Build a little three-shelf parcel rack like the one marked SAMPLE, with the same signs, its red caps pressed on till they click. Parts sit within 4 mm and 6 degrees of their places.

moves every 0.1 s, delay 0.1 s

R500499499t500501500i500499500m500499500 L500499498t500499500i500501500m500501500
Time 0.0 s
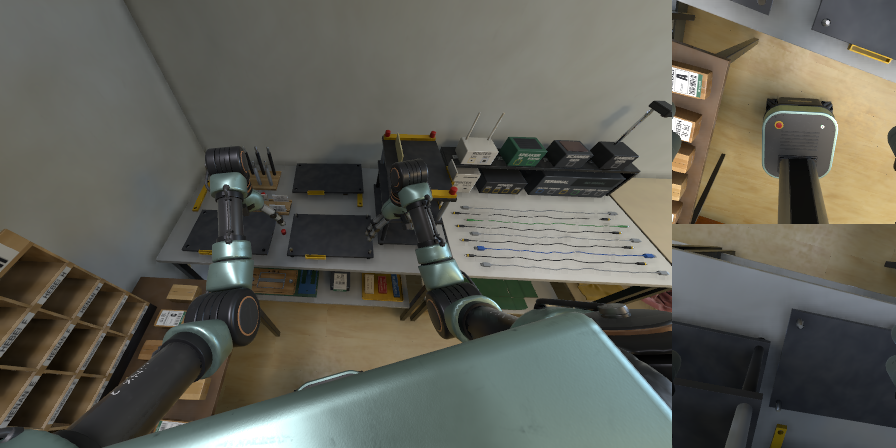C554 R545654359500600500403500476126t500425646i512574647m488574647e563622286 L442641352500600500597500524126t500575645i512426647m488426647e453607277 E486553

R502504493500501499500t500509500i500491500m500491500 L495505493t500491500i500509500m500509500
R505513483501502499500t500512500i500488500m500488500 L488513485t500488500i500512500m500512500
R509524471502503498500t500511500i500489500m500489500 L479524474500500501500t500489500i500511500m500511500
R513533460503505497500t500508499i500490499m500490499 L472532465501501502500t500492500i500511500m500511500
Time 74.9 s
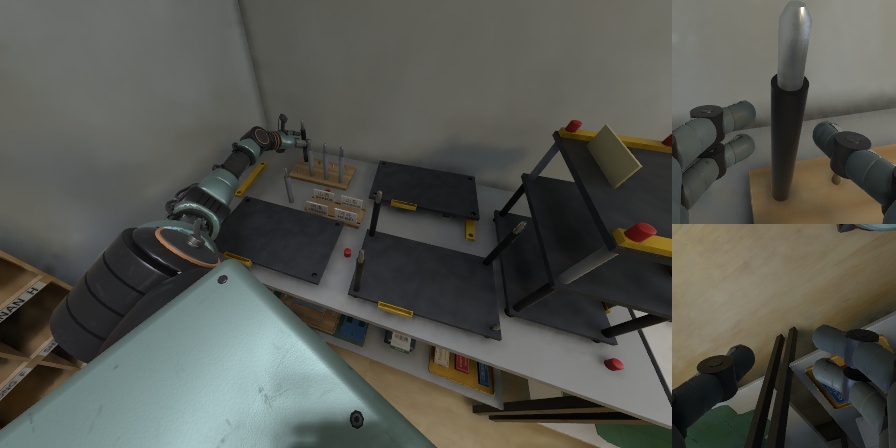C551 R588682216517598498439512578036t500473645i512526647m488526647e535616150 L468621457549541577584500446035t500527645i512475647m488474647e428593333 E540550

L500498498t500497500i500504500m500504500
Lt500489500i500512500m500512500
Lt500489500i500512500
Lt500497499i500503499m500503499
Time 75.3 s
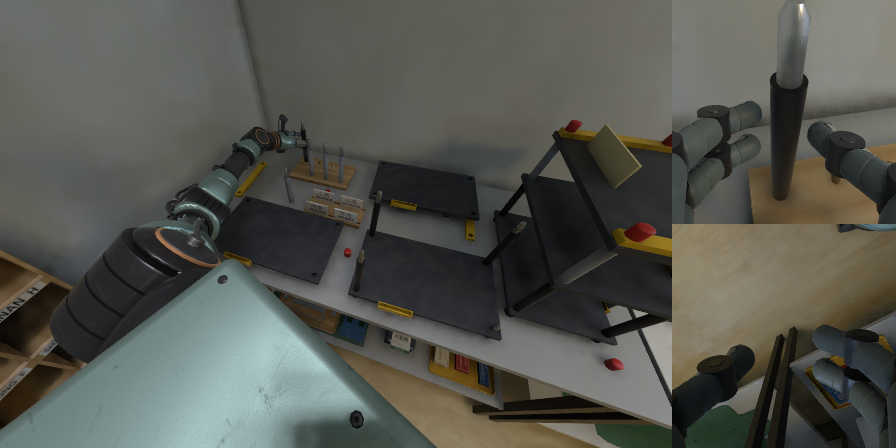C551 R588682216517598498439512578036t500473645i512526647m488526647e535616150 L468621457549541577584500446019t500519645i512483647m488482647e428593333 E540550

Lt500484494i500513495m500513495
Lt500472485i500523489m500522490
Lt500464477i500531484m500529485
hold
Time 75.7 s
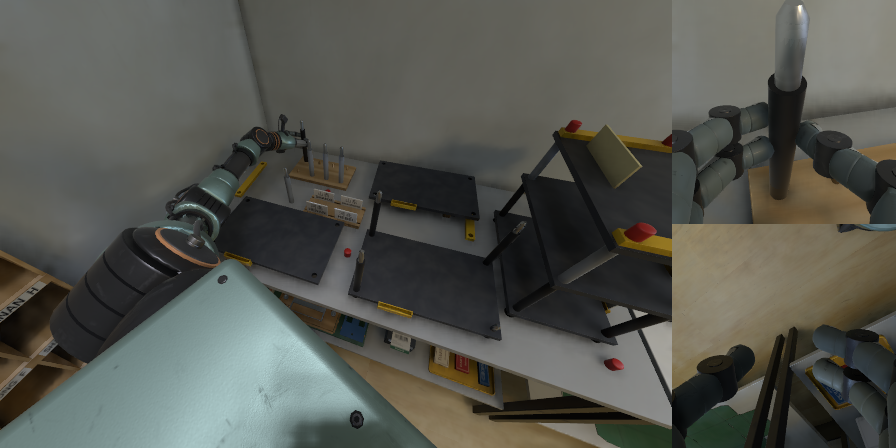C551 R588682216517598498439512578036t500473645i512526647m488526647e535616150 L468621457549541577584500446011t500514644i512486646m488487645e428593333 E540550

Li500530484m500527486
hold
hold
L500486499
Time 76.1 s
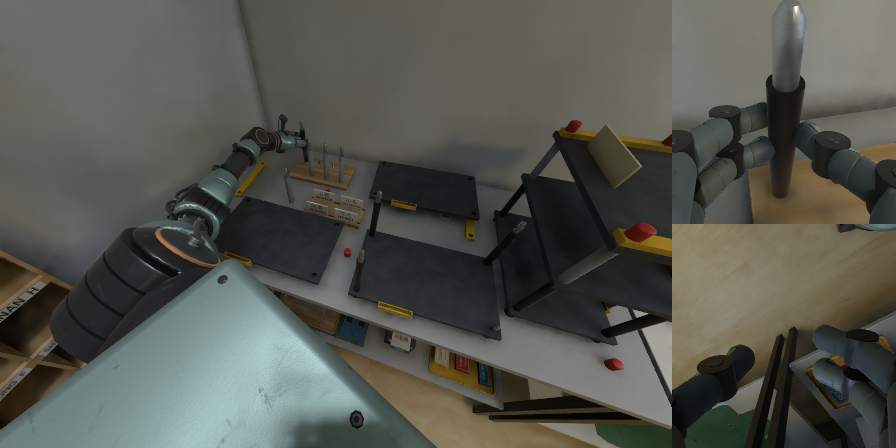C551 R588682216517598498439512578036t500473645i512526647m488526647e535616150 L468621457549541577584500446010t500514643i512486646m488487645e428593333 E540550

L501473499
L500462498
L500458498
L500462498
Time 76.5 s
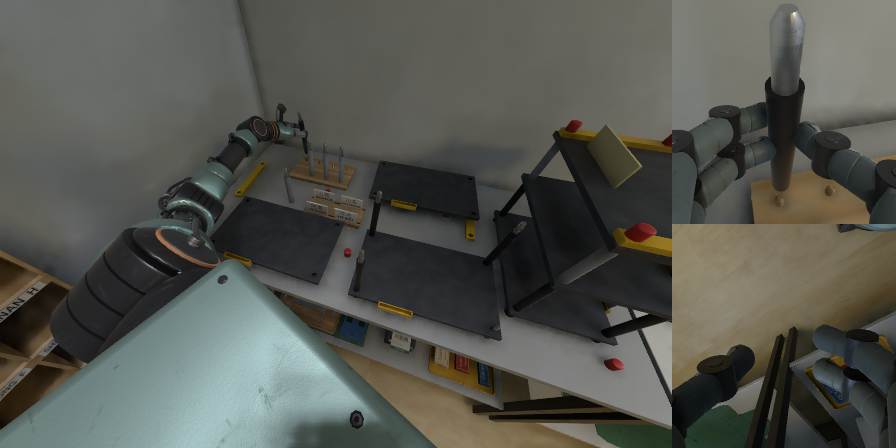C551 R588682216517598498439512578036t500473645i512526647m488526647e535616150 L468608457549541577584501446010t500514643i512485646m488488644e424588334 E540550

L501472499
L501485499
hold
L500498498
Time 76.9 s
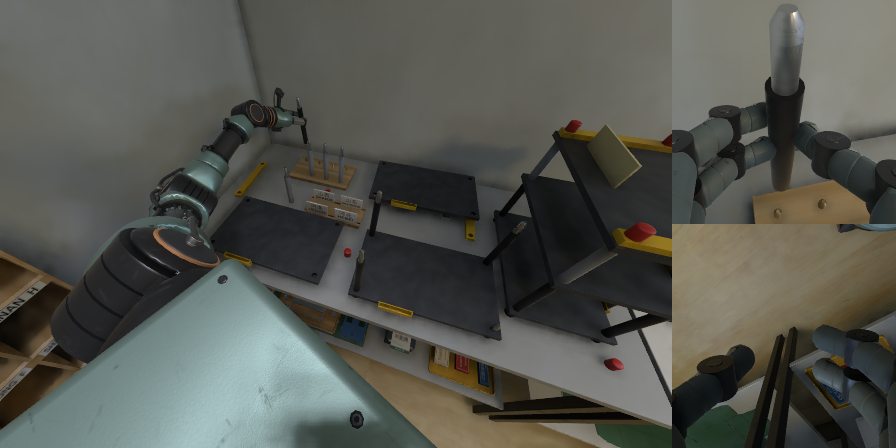C551 R588682216517598498439512578036t500473645i512526647m488526647e535616150 L468601457549541577584500446010t500514643i512485646m488488644e423586335 E540550

Lt500468480m500525487
L499497498
R500496499e500497500 L500494499e500496500
R500490499e500490500 L500488499e501490500
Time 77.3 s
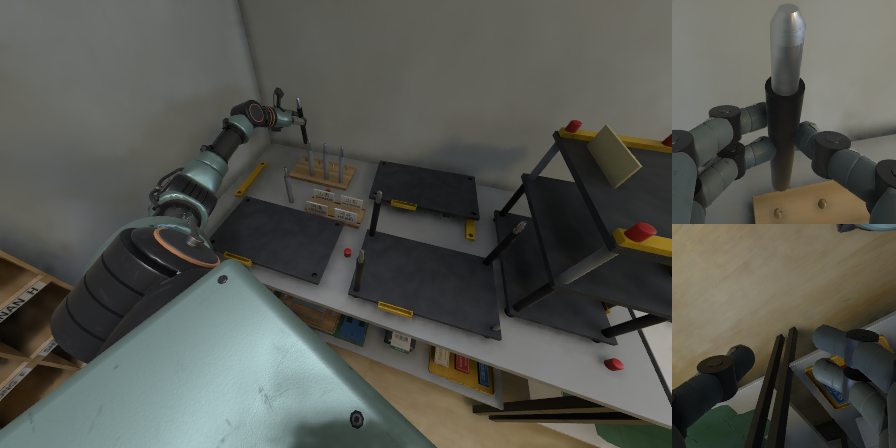C551 R588682216517598498439512578036t500473645i512526647m488526647e535616150 L468600457549541577584500446010t500514643i512485646m488488644e423586335 E540550

R500483499e500483500 L500481498e500483500
R500477499e500479500 L500475498e500479500
R500472499e502478499 L500471498e500477501
R500474499e501478499 L500472499e500477501
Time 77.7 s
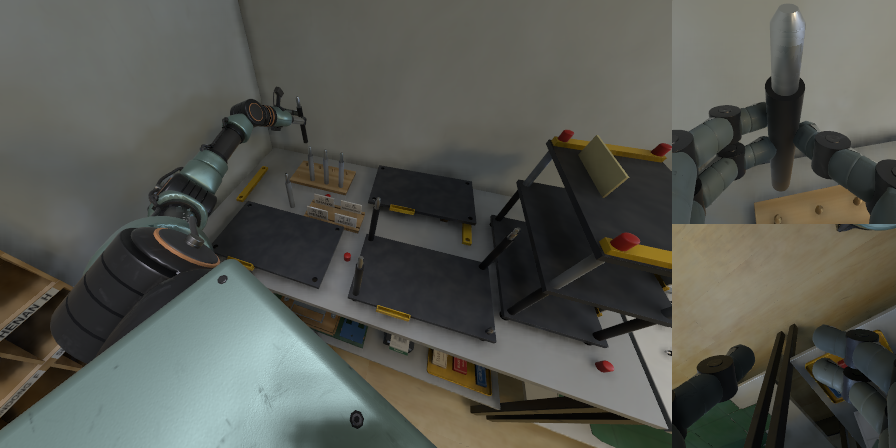C551 R588681216517598498439512578036t500473645i512526647m488526647e536616150 L468599457549541577584500446010t500514643i512485646m488488644e423585335 E540550

R500478498e500479500 L500476498e500479500
R500479499e500479500 L501478498e500479500
R500479499e500479500 L501478498e500479500
R501479499e500479500 L500477498e500479500
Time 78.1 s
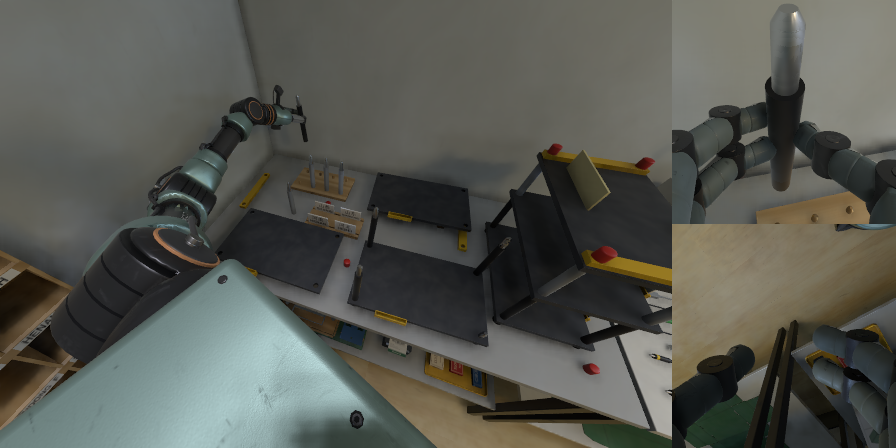C551 R588680216517599498439512578036t500473645i512526647m488526647e536616150 L468599457549541577584500446010t500514643i512485646m488488644e423585335 E540550

R501479498e500479500 L500477498e500479500
R500479499e500479500 L500477498e500479500
R500479499e499479501 L500477499e501479500
R500479499e499479501 L500477499e501479500
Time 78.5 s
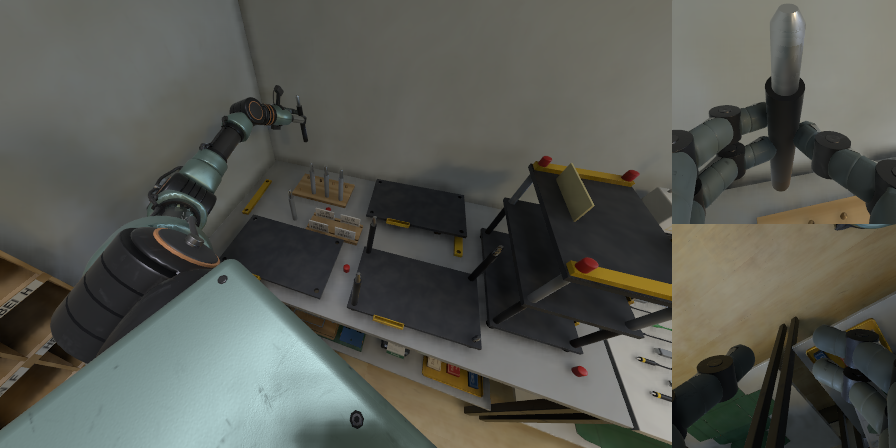C551 R588680216517599498439512578036t500473645i512526647m488526647e536616150 L468599457549541577584500446010t500514643i512485646m488488644e423585335 E540550

R500479499e500479501 L500478498e501479500
R500482499e499479501 L500480498e500480499
R500488499e498483502 L500486498i500531483e501484499
R500495498
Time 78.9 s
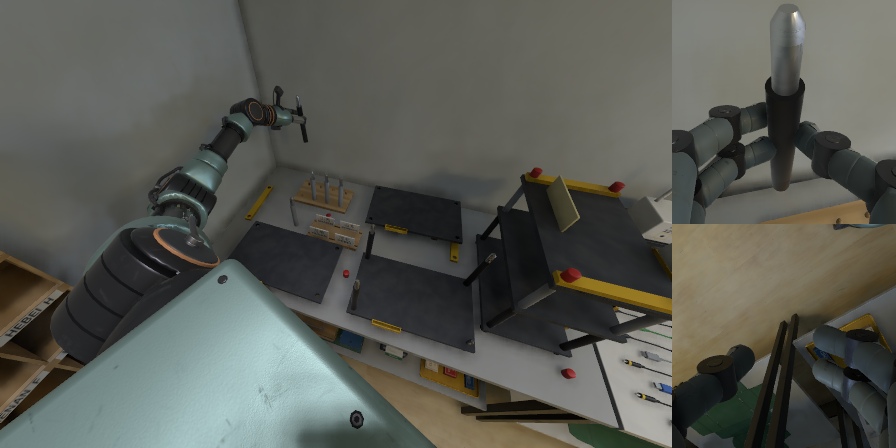C551 R588682216517599498439512578036t500473645i512526647m488526647e535616150 L468600457549541577584500446010t500514643i512486646m488488644e423586335 E540550

hold
hold
hold
L500496498
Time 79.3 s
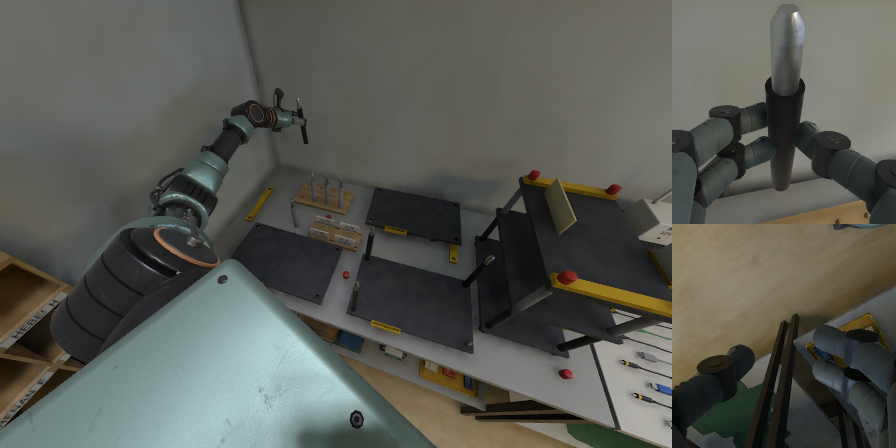C551 R588682215517598498439512578036t500473645i512526647m488526647e535616150 L468601457549541577584500446010t500514643i512486646m488488644e423586334 E540550

B500499499
B502491494
B506476484
B509460475
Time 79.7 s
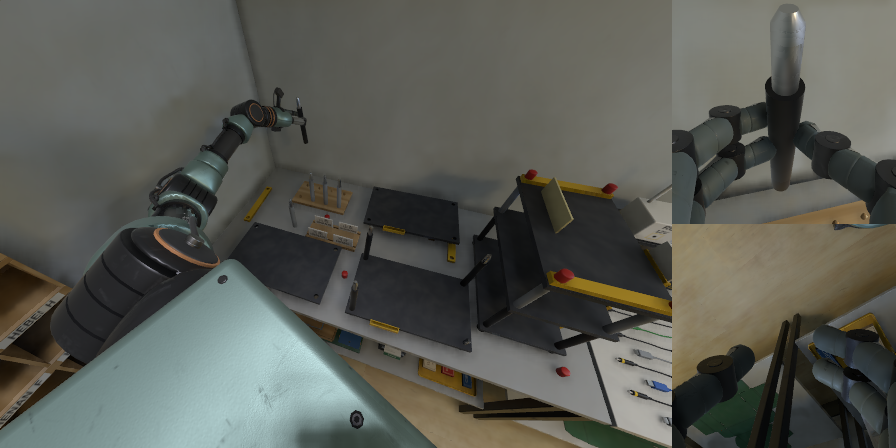C551 R589681215518598497439513578036t500473645i512526647m488526647e538616149 L469601456550541577584499446010t500514643i512486646m488488644e426586333 E540550

B511449467
B512444463
B512443462
L497499499500499500500 B511450468
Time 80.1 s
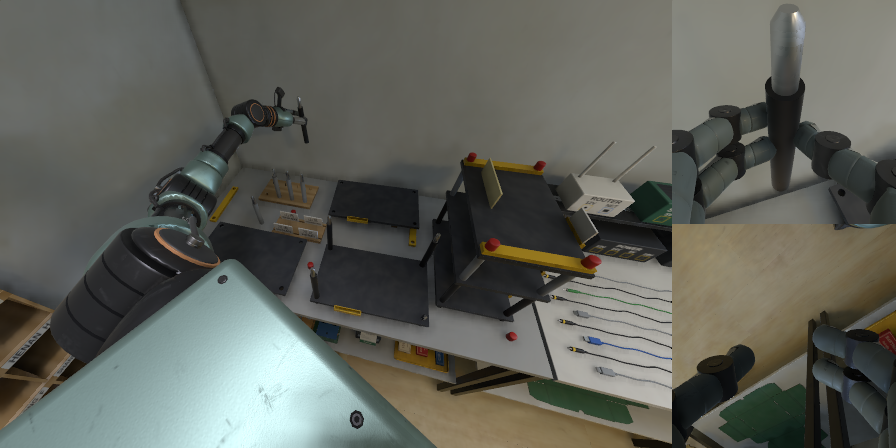C551 R587683215517599498439512578036t500473645i512526647m488526647e534616150 L468600457549541577584501446010t500514643i512486646m488488644e421586335 E540550

B508461474
B505476483
hold
hold
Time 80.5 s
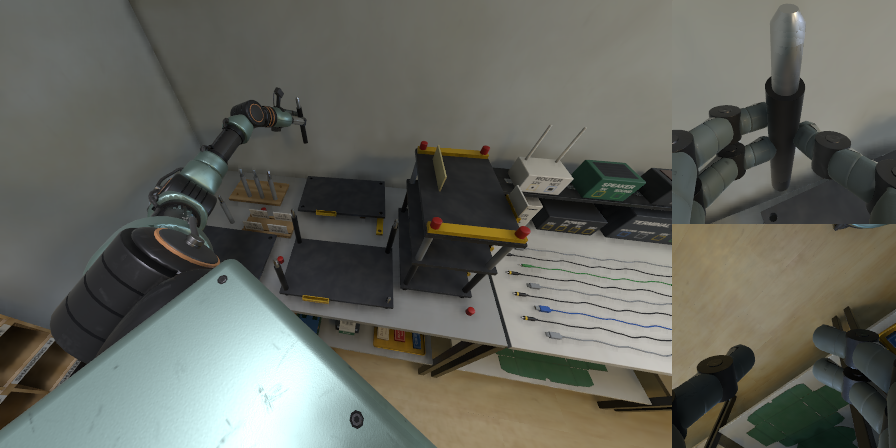C550 R587683216517599498439512578036t500473645i512526647m488526647e533616151 L467600457548541577585501447010t500514643i512486646m488488644e421586335 E540550

hold
hold
hold
R503501498
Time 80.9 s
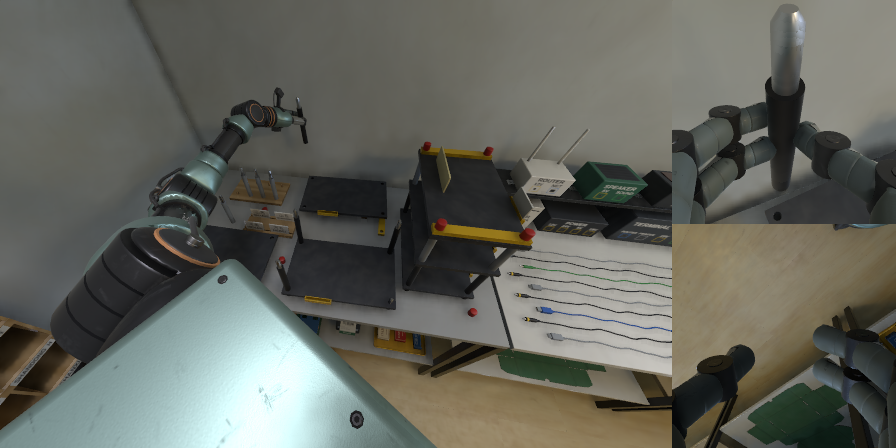C551 R588682215517598498439513578036t500473645i512526647m488526647e536616149 L469601457549541577585500447010t500514643i512486646m488488644e424586334 E540550

hold
hold
hold
hold
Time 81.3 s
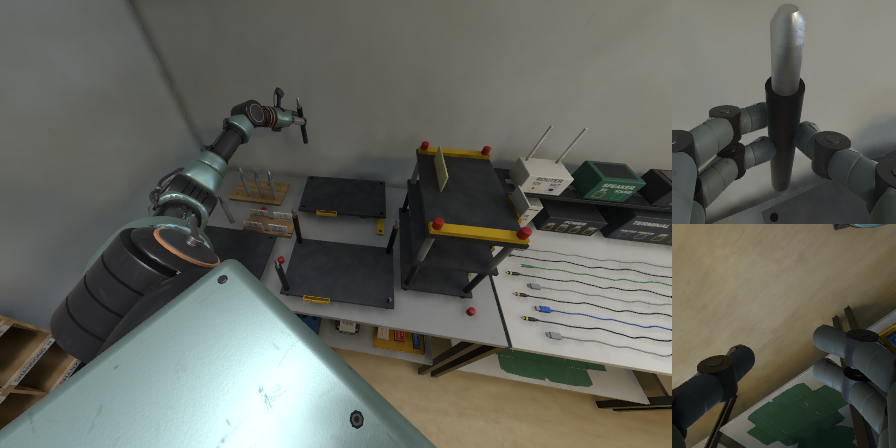C551 R588682216517598498439512578036t500473645i512526647m488526647e535616150 L468601457549541577585500447010t500514643i512486646m488488644e423586334 E540550

L509503490500503501500
L520508479500506501500
L530514468499509502500
L537518460499511503500
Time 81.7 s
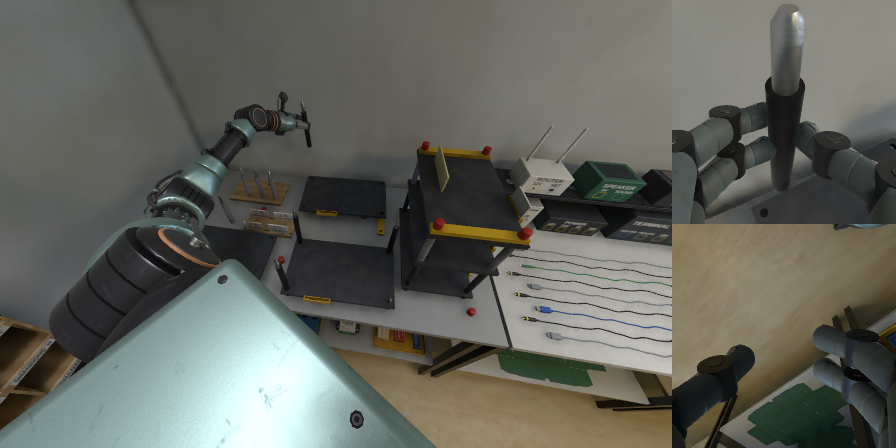C551 R588682215517599498439512578036t500473645i512526647m488526647e535616150 L476605450554542573580502440010t500514643i512486646m488488644e420588332 E540550

L540520455499512503500
L540521452499512502500
L539521450499513501500
L538519449499513501500
